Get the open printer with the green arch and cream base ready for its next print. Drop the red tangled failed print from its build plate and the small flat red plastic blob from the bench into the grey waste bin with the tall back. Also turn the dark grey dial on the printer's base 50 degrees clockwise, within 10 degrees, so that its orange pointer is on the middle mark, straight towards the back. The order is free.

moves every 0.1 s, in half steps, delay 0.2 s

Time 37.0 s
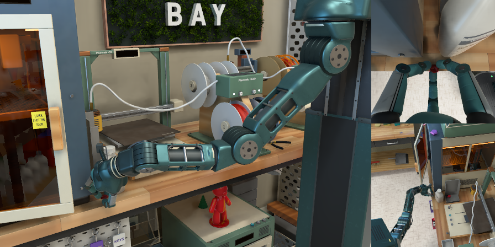C516 R437620477467579551594532512014t500487651i514508652m487508651e536581471

R571474543482512509500t500507496i494492496m502495498
R568472552479514507500t500508496i494492496m503494498
R558470560477514508500i493491495m504494497
R544468569476514509500i493491495m504494497
R521466575476514509500i493491496m503494498
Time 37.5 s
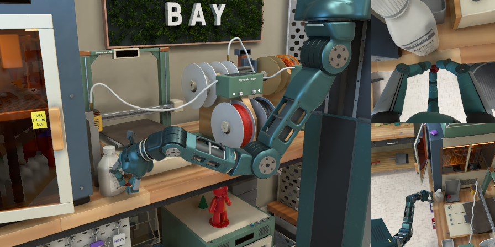C516 R454614487465584541592540498013t500487651i514508652m487508651e551595479

R499466579473514508500t500507497i495492497m501496499
R474468577475512507500t500505498i497494498m500497500
R457470575477512506500t500505497i497494497m500497499
R446476568477510506500i496494497m500497499
R437480563477508506500i496494497m501496499
